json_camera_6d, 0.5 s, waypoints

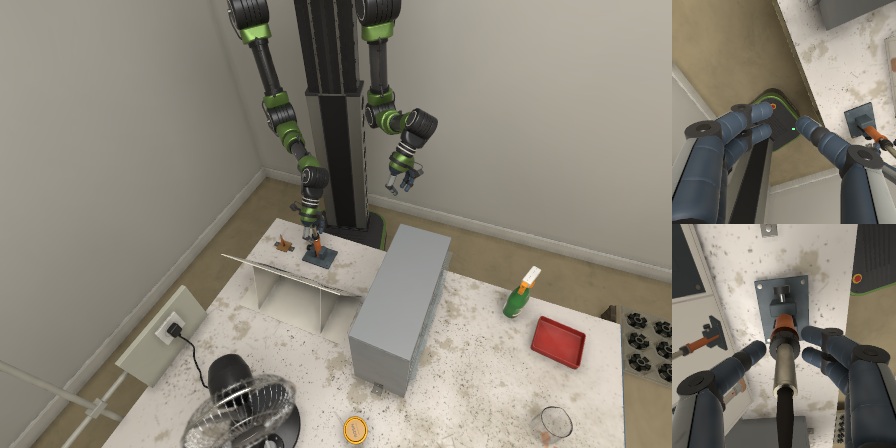R -80 39 1313, 10 66 74, 44 -70 57, 33, tips 0 -26 145, 12 25 147, -12 25 146. L 220 -121 1200, 10 66 75, -82 47 -31, 23, tips 0 20 145, 12 -19 146, -12 -19 146. Base. Camera 1915, -10 -66 -74
{"right": {"position": [-0.080, 0.039, 1.313], "rotation": [-0.892, -0.272, 0.361, 0.441, -0.697, 0.565], "gripper": 0.033, "thumb": [0.000, -0.026, 0.145], "index": [0.012, 0.025, 0.147], "middle": [-0.012, 0.025, 0.146]}, "left": {"position": [0.220, -0.121, 1.200], "rotation": [0.558, 0.586, -0.588, -0.824, 0.473, -0.312], "gripper": 0.023, "thumb": [0.000, 0.020, 0.145], "index": [0.012, -0.019, 0.146], "middle": [-0.012, -0.019, 0.146]}, "base": [0.000, 0.000, 0.000]}

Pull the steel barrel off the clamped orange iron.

{"right": {"position": [-0.084, 0.023, 1.291], "rotation": [-0.892, -0.274, 0.358, 0.435, -0.733, 0.523], "gripper": 0.024, "thumb": [0.000, -0.022, 0.145], "index": [0.012, 0.020, 0.147], "middle": [-0.012, 0.020, 0.146]}, "left": {"position": [0.220, -0.121, 1.200], "rotation": [0.558, 0.585, -0.588, -0.824, 0.473, -0.312], "gripper": 0.023, "thumb": [0.000, 0.021, 0.145], "index": [0.012, -0.020, 0.147], "middle": [-0.012, -0.020, 0.147]}, "base": [0.000, 0.000, 0.000]}
